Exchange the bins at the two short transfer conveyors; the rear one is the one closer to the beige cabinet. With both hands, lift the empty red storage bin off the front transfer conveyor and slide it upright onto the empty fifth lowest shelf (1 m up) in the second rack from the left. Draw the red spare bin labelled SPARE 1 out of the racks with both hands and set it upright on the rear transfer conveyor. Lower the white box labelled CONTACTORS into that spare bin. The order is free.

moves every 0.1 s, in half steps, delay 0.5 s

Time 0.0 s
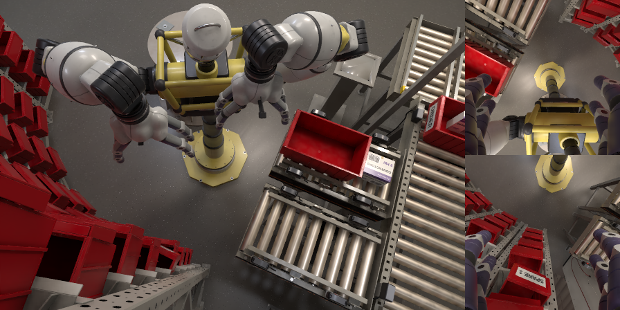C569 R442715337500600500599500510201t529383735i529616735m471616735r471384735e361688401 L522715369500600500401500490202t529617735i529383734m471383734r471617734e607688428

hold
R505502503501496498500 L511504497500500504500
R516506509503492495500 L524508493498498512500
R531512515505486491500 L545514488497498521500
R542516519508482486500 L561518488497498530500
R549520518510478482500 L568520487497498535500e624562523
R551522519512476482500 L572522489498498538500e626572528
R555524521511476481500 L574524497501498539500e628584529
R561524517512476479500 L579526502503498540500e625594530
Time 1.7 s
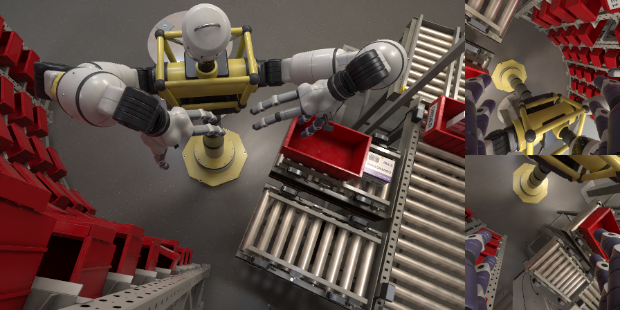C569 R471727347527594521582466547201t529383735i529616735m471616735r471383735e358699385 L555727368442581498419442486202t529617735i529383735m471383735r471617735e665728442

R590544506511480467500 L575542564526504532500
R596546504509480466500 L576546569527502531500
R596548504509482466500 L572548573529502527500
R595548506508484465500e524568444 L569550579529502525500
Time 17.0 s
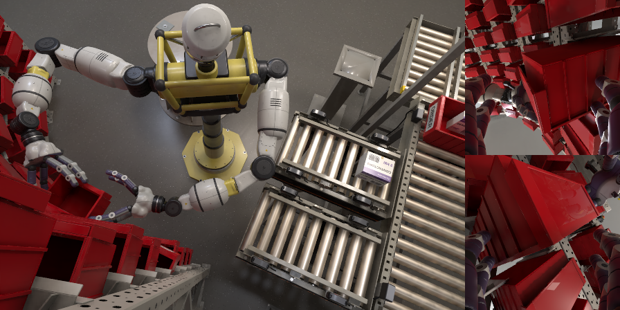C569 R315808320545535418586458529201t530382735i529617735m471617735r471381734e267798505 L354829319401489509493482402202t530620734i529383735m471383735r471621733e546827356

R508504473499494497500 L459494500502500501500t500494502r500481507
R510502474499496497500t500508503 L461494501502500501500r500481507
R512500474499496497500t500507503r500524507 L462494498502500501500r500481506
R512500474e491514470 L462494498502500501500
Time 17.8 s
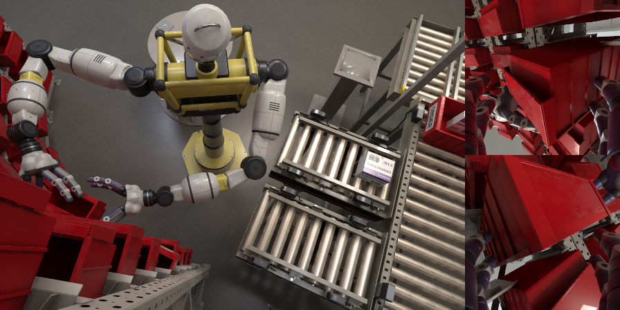C569 R311810307537539416589460521201t530385735i529617735m471617735r471385735e264791494 L343829310402486483519487403202t529617735i529383735m471383735r471617734e536845364

R493496505498496499500t500502501r500517505 L516494491504500500500t500498501
R493496505t500497499r500512503 L524490481508494498500t500502499r500490503
R496496507t500494498r500506501 L531486476512488495500t500504499r500497501
R500496509t500494498r500499499 L540484476515482493500r500508498
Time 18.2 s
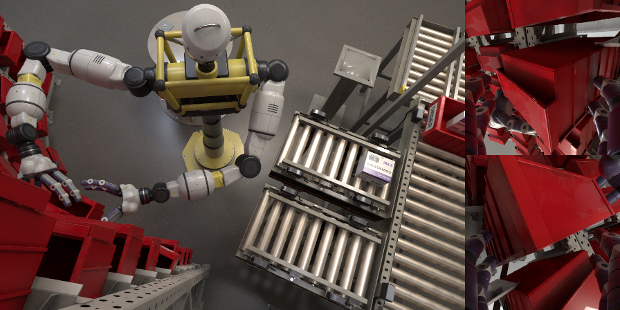C569 R310810304535540415590461519201t530386736i529617735m471617735r471386736e263790491 L339829307405485473528488405202t529616735i529383735m471383735r471615735e530853369

R502496513r500494498 L546484482515478493500t500502499r500514496e518524510
R506496515r500489497 L549482495515476493500r500513495e510536519
R507496517r500486496 L546480503513476493500r500508497
R508494518r500488496 L535484499509482496500
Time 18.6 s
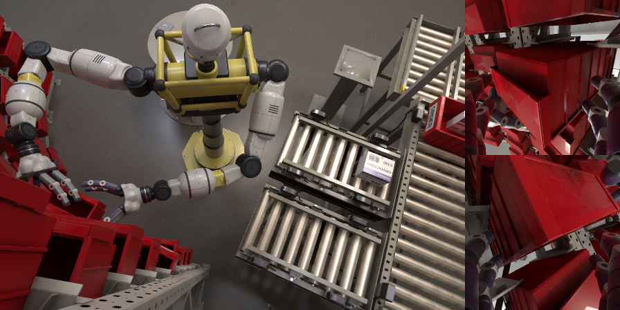C569 R308810305535540415590461519201t530389737i529617735m471617735r471400740e264790492 L343828305406486468533491406202t529613736i529383735m471383735r471602739e532856371

R514494521r500492497 L518490487505486498500
R522492530502500501500 L498496467503490499500
R529488543e512496541 L483498452500490500500
R536482551e514502544 L480496448498492499500
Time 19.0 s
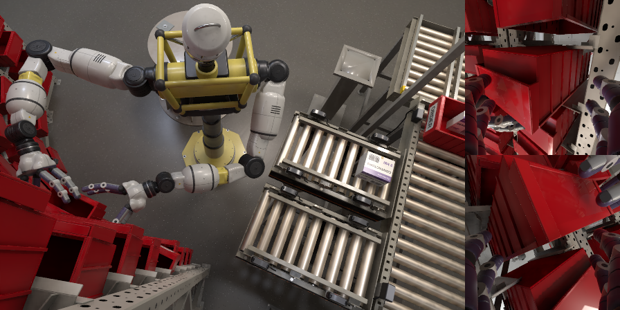C569 R308809307536540415590461520201t530384735i529617735m471617735r471396739e264791495 L352826301412496453547500412202t529616735i529383735m471383735r471613736e536860372

R538484551 L483500452500490500500
R541484550 L486500456500490500500m500502501
R541486550 L485498460500492500500
R537486545 L487500466500492500500m500503501
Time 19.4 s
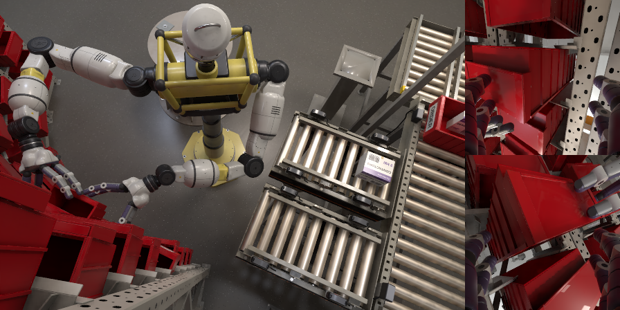C569 R311808312535540415590462519201t530383735i529617735m471617735r471384735e266789500 L357824298417501444556502417202t529617734i529383734m471382734r471617735e534862374

R533488536 L489500474500492500500i500502501m500503501
R520494522 L493500485
Lm500504501
hold
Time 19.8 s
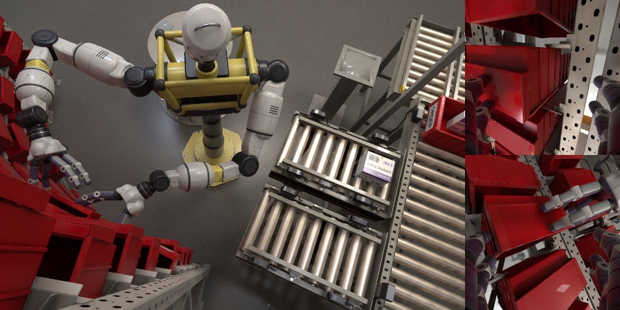C569 R320804324534540415591462518201t530383735i529617735m471617735r471384735e269787510 L353823287420501440560502420202t529616734i529382734m471381734r471616735e527859374

Lm500503501
R503498499 L501498498
R509496500500498500500 L503482504498502499500
R517494502501496498500e496510495 L501460510497506501500
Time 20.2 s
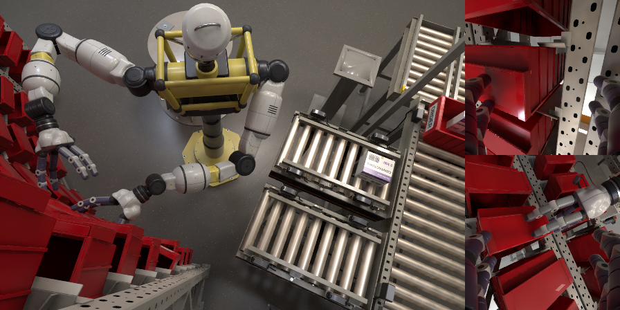C569 R326802332534540415591462518201t530383735i529617735m471617735r471384735e273785517 L351823282421501438562502421202t529617734i529383735m471382734r471616735e522856374

R527488505499496497500e497512494 L503434520495510502500m500500501
R533484507499494497500 L504418525493514501500i500499500m500498500
R541482509501492498500 L508402532493520501500
R544484508502492496500 L510402531493522501500m500499499
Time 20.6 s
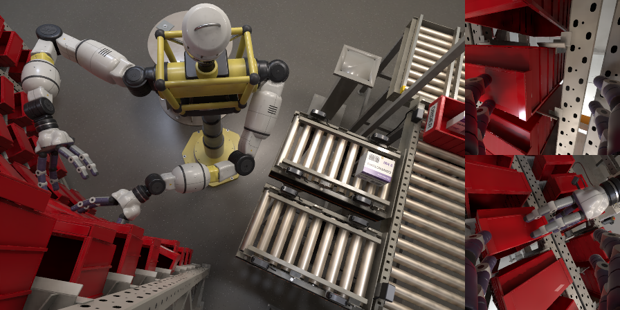C569 R326802332535540416590462519201t530383735i529617735m471617735r471384735e273787517 L351823282422501438562502422202t529617734i529384735m471383734r471616735e522857375

R543484505502492496500 L510400533492522502500
R540484506502490496500e489512478 L509406530492522502500
R541484504500490496500e490514476 L510408531490522501500
R539484503500492496500e491510479 L512416527491520500500
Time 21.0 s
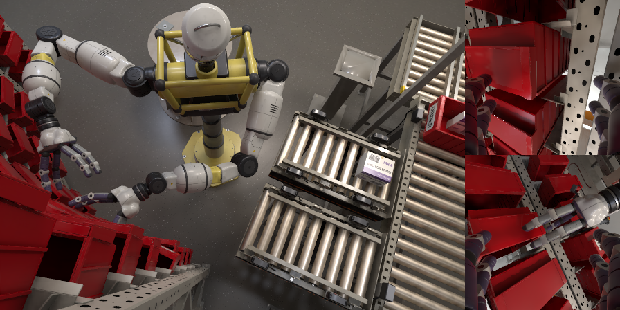C569 R332799333538539417589460522201t530383735i529617735m471617735r471384735e272788515 L351810286418498443557499418202t529616734i529384735m471384735r471616735e526849369

R538484505500492496500 L515420527493520501500
R534486505501492498500 L513426526494520499500
R533488502501492498500 L514430524494518499500
R531488501500492496500 L514434524494518499500
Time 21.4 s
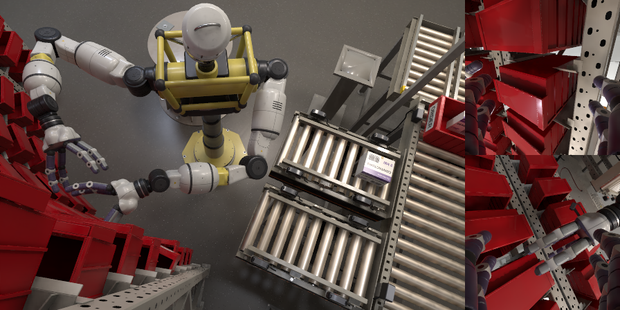C569 R341796334544540419587458526201t530383735i529617735m471617735r471384735e270788512 L353789293411493455545495411202t529616734i529383735m471383734r471616735e536831359

R531488501500492496500 L515440522492518498500
R530488500502492496500 L515438522492518498500
R531488501501494498500 L520438522494516499500
R532488499501494498500e489508474 L520440522494516499500
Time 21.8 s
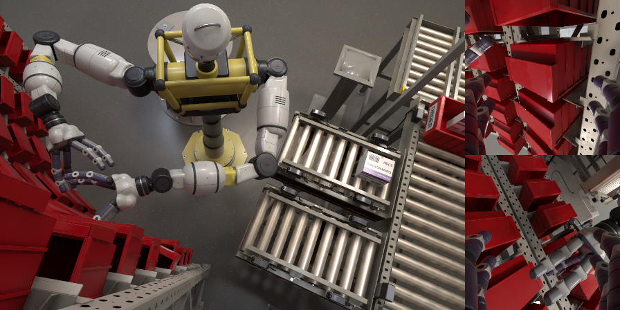C569 R349793336549539422584456531201t530383735i529617735m471617735r471384735e269789508 L355772299406490467534491406202t529616734i529383735m471383734r471616735e545809353

R535486499500492496500 L522438526492518498500
R536486497500492496500 L524434527492520498500
R542486498502490496500 L528430531490522497500
R549482497503490495500 L537422536490524497500e509378542
